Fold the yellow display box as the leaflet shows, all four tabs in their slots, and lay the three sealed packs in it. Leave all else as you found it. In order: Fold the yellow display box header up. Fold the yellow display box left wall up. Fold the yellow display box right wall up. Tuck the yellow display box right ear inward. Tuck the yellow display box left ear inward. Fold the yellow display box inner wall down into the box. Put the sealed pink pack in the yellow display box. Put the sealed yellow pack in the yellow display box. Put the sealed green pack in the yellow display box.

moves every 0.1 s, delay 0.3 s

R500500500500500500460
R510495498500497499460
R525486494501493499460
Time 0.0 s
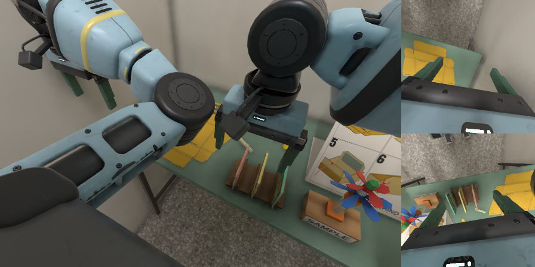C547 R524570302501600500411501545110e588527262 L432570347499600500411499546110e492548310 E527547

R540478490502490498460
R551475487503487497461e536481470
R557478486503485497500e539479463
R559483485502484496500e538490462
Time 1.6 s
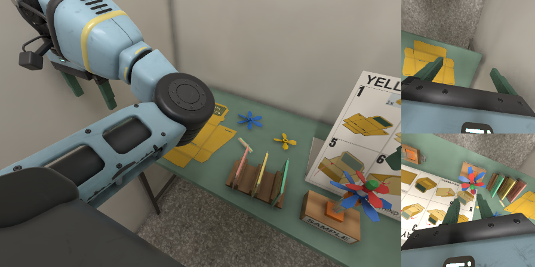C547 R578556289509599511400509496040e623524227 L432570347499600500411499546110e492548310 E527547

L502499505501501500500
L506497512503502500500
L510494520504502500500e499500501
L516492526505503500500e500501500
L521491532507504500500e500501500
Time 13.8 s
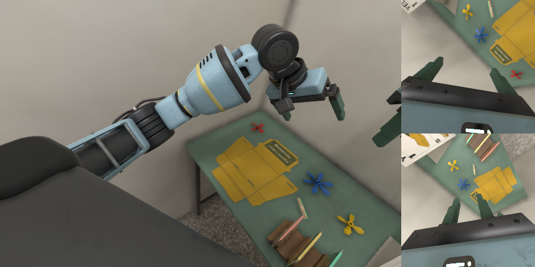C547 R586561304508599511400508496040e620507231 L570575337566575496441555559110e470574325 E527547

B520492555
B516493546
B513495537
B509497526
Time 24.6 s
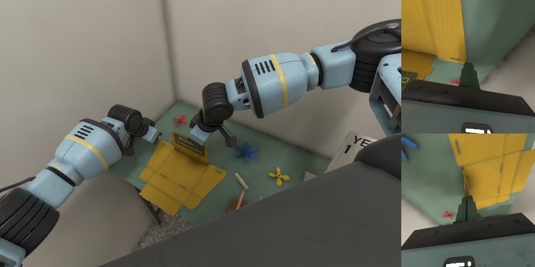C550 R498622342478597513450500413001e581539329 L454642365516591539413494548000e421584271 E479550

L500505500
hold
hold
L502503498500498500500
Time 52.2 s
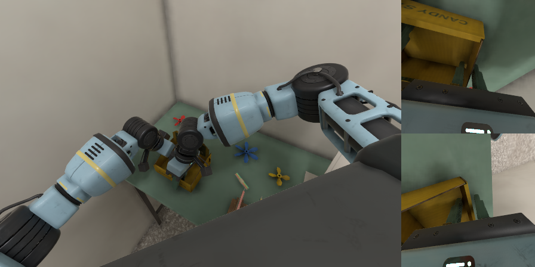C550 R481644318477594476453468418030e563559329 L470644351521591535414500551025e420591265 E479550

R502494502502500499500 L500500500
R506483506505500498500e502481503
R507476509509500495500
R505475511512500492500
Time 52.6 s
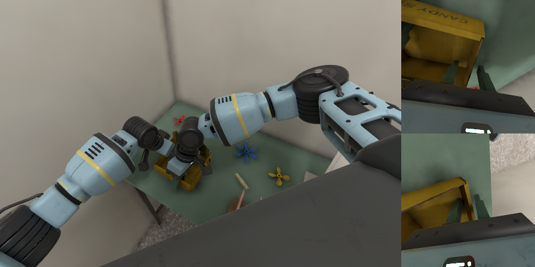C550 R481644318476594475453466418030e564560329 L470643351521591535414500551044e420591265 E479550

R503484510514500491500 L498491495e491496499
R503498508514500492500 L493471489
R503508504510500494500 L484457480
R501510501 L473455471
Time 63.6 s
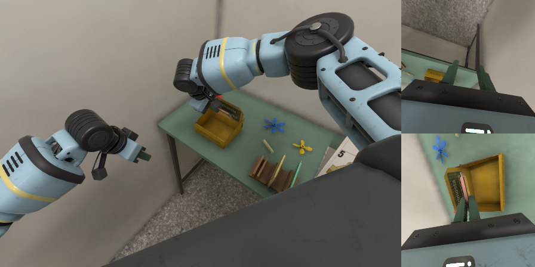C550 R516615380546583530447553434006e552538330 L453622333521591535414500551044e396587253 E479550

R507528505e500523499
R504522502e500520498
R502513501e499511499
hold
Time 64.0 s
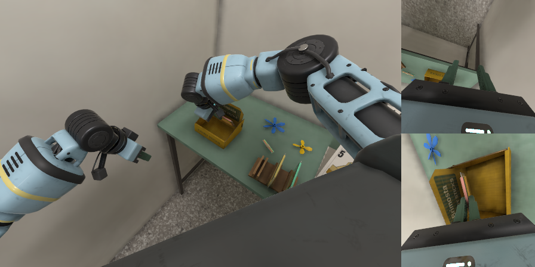C550 R521629383547583529446553435006e552546330 L453622333521591535414500551044e396587253 E479550

hold
hold
R501501501498500502538
R501504502495500504500
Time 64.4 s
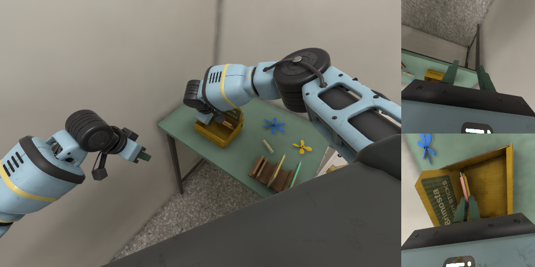C550 R521634384547583529446553435006e552552330 L453622333521591535414500551044e396587253 E479550

R499510498491500507500
R495515494489500509500
R494516493489500509500
R495513493491500508500
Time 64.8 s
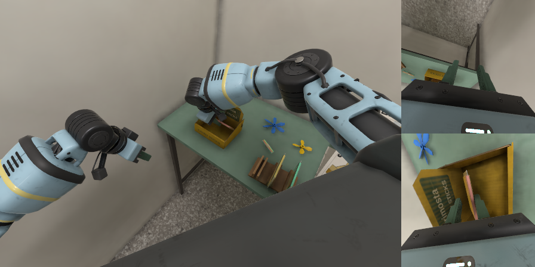C550 R521636384542588523443545431044e553553330 L453622333521591535414500551044e396587254 E479550

R495508492494500506500
R493500492496500504500
R494480493
R497460493499502501500
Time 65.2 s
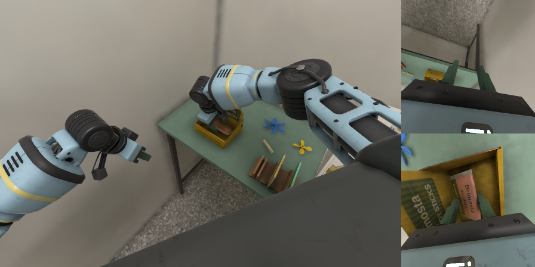C550 R519641381532594511439529426044e554557329 L453622333521591535414500551044e396587253 E479550

R508453484499510502500e527467504
R521459471499519503500e541468501
R533472461499529505500e556477496
R541484455499536507500e565486490
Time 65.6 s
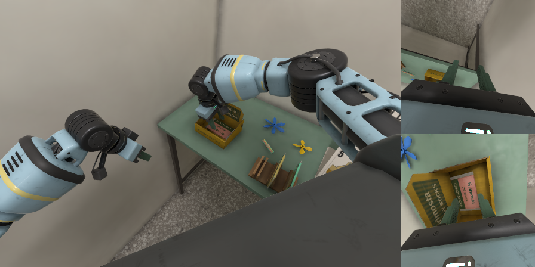C550 R518630377529595508436525427044e558552330 L453622333521591535414500551044e396587253 E479550

R545491452498539508500e570493482
R544490453498540508500e569495475
R544490453498541508500e569497467
R544491452498541508500e568501459
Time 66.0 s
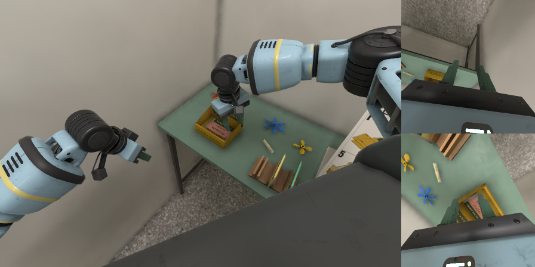C550 R533619360521598496409518462044e581541328 L453622333521591535414500551044e396587253 E479550

R543490454498539507500
R540492457498536507500
R533499465498529506500
R524507475499520504500
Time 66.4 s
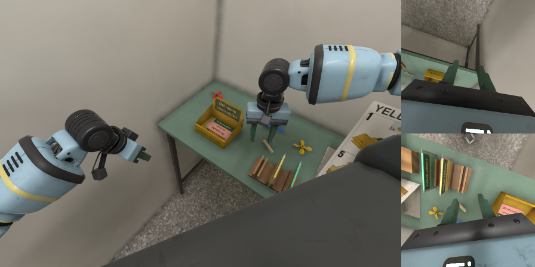C550 R551615340503599486402506520044e611540315 L453622333521591535414500551044e396587253 E479550

R513510487499511502500
R504508496499504500500
R500505499
hold
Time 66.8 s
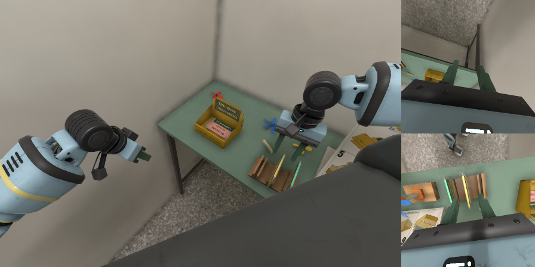C550 R564616327490599486417499555044e632544293 L453622333521591535414500551044e396587254 E479550

hold
hold
R499514500
R498529499
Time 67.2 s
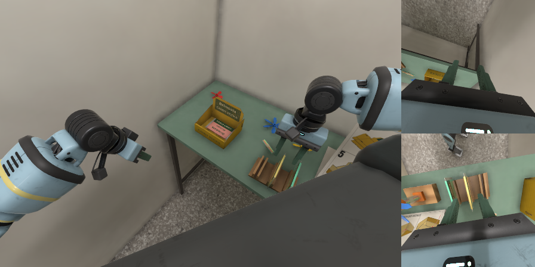C550 R564617326490598486417500556044e632544293 L453622333521591535414500551044e396587253 E479550

R499534499
R500528499
R500516499
R500505500
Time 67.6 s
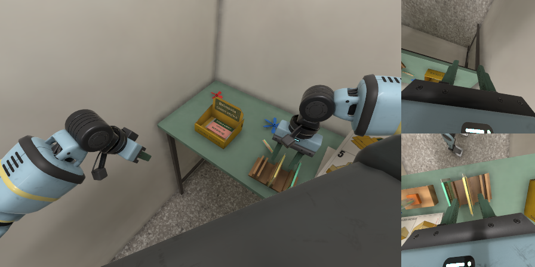C550 R564625326490598485417500556044e631545295 L453622333521591535414500551044e396587253 E479550

hold
hold
R500500500500500500460
R500500500500500500460
R500500500500500500460
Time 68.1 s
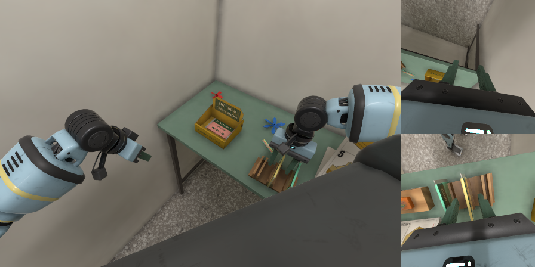C550 R564631326490598486417500556044e629547297 L453622333521591535414500551044e396587253 E479550

R500500500500500500473
hold
hold
hold
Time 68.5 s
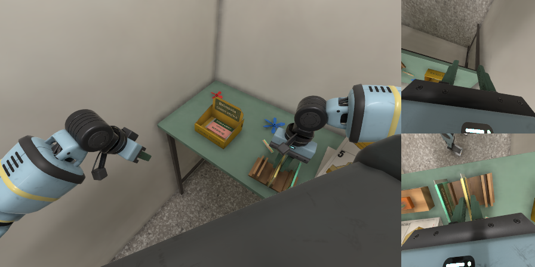C550 R564631326490598486417500556007e629547297 L453622333521591535414500551044e396587253 E479550

hold
R500480500
R499459501500499500500
R493447507500495498500e499486502
R486447515500489495500
R474465529501478490500e465487542
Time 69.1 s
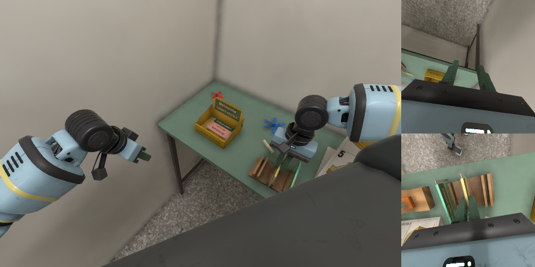C550 R564628326490598485417500556006e630546296 L453622333521591535414500551044e396587253 E479550

R463488540501468486500
R457502547502462483500
R455504549503460483500
R455504550503458483500e421495539
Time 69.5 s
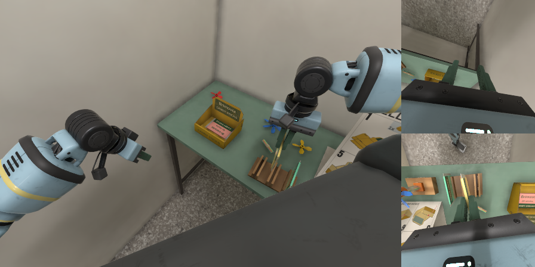C550 R558608333500599486409506540006e624541304 L453622334521591535414500551044e396587254 E479550

R455504551503458483500e421496529
R455503552504459483500e424498519
R456504550503462484500e430502511
R463507542503469487500
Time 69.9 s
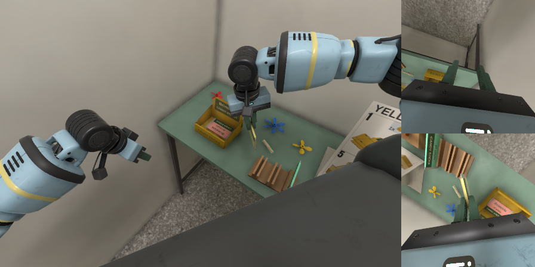C550 R539609353530595498406529484006e591539325 L453622333521591535414500551044e396587254 E479550

R474514531502477491500
R487512519502486495500
R497511508
R501506503
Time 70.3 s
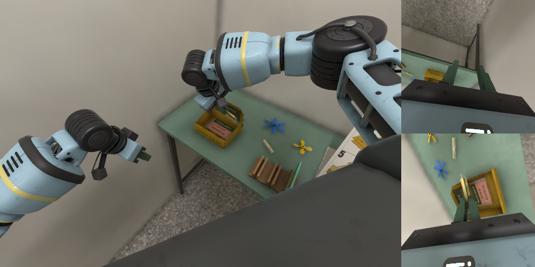C550 R521611373546586522436549441006e562539330 L453622333521591535414500551044e397587253 E479550

hold
hold
R504512505
R509524510
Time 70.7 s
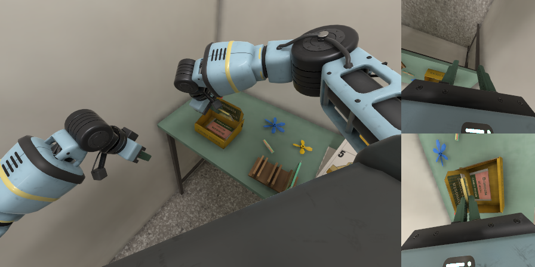C550 R517615378547584529446553435006e556542330 L453621333521591535414500551044e396587253 E479550

R510530511
R509528510
R506525507
R504520504e495510498
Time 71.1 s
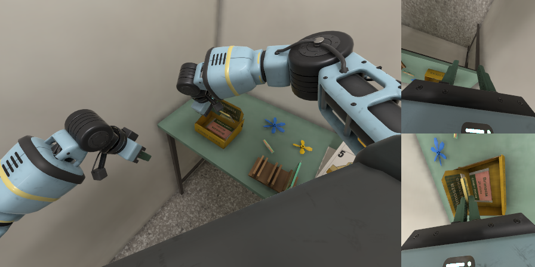C550 R519620381547584529446553435006e556546330 L453622333521591535414500551044e396587253 E479550

R501511502
R500504501
hold
hold
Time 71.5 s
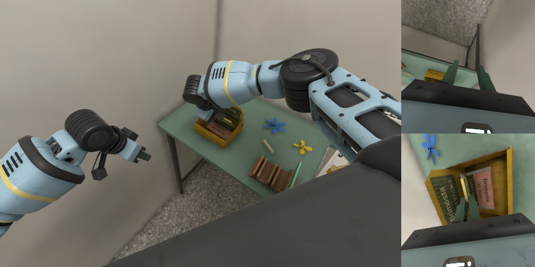C550 R522631384547584529446553435006e553553330 L453622333521591535414500551044e396587253 E479550

R501501501498500502538
R502503501495500504500
R499510498491500507500
R495515494489500509500
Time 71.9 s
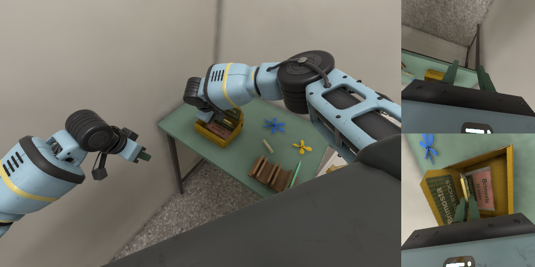C550 R522632384546584529446553435006e553553330 L453622333521591535414500551044e396587254 E479550

R495516493490500509500
R495514493491500507500
R494508493493500505500
R493500492496500504500
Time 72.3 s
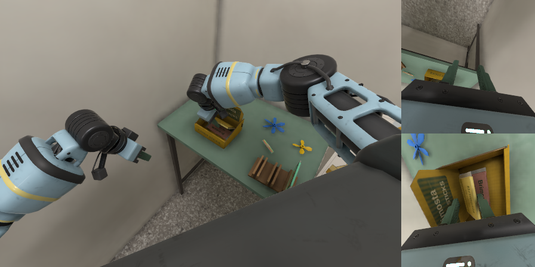C550 R520637383537591517441537428044e556556329 L453622333521591535414500551044e396587253 E479550

R494479493498500502500
R497461493499501501500e513474504
R507454485500508502500
R520460472499516503500
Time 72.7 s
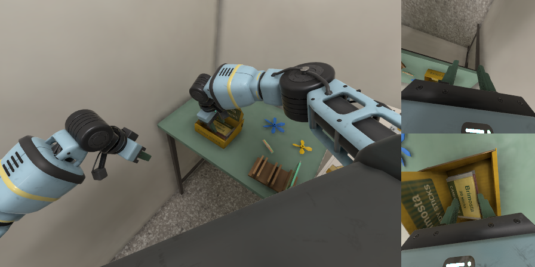C550 R518639380530595509438527426044e556558329 L453622333521591535414500551044e396587253 E479550

R534473462499524505500
R542487457499529506500e563488489
R546493454498532506500e564492483
R545493453498534506500e565495477
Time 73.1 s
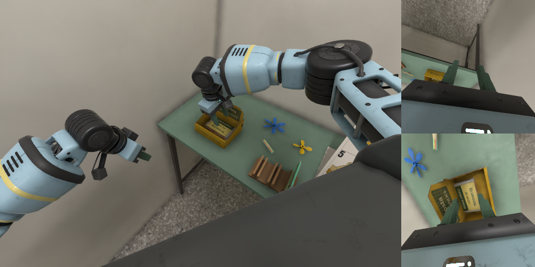C550 R522622373528596505430524433044e568547330 L453622333521591535414500551044e396587253 E479550

R545494453498535506500e565499470
R545494453498535507500e563500463
R544493454499534507500
R545494454498534506500
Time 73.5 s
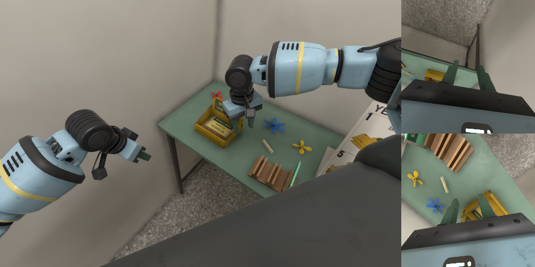C550 R540617354519598493406516471044e596543324 L453622333521591535414500551044e396587253 E479550

R543493456498532506500
R541495459498530506500
R533502467499524504500
R523508476499516503500
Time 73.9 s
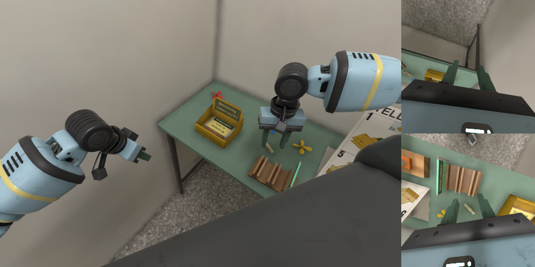C550 R559614334503599486402506521044e623543305 L453622333521591535414500551044e396587253 E479550

R512510488499508501500
R504508497
R501505500
hold
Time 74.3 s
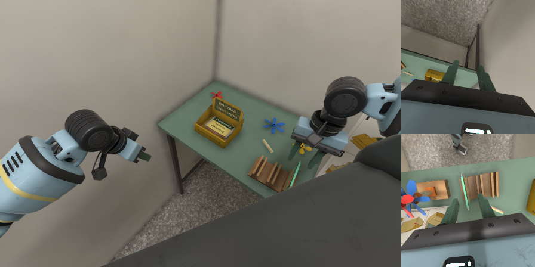C550 R573615320491599486416500554044e638545282 L453622333521591535414500551044e396587254 E479550

hold
hold
R499515499
R499529499500499500500
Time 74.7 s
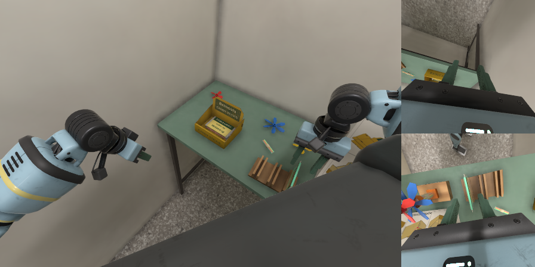C550 R574617319491599486417500556044e639545280 L453622333521591535414500551044e396587253 E479550

R500533499
R500528500500499500500
R500517499
hold
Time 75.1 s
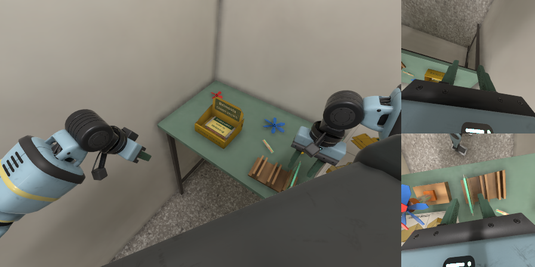C550 R574625319491598485416500555044e637546283 L453622333521591535414500551044e396587253 E479550

R500500500
hold
R500500500500500500460
R500500500500500500460
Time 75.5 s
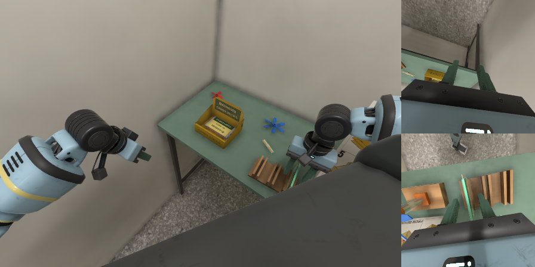C550 R574631318491598485416500555044e637547285 L453622333521591535414500551044e396587253 E479550

R500500500500500500460
hold
hold
hold
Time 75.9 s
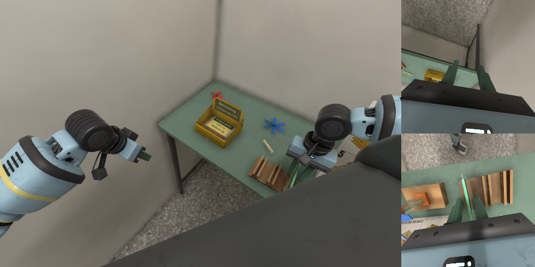C550 R574631318491598485416500555019e637547285 L453622333521591535414500551044e396587253 E479550

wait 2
R500480500
R499460502
R494447506500496499500
R487447513500491496500
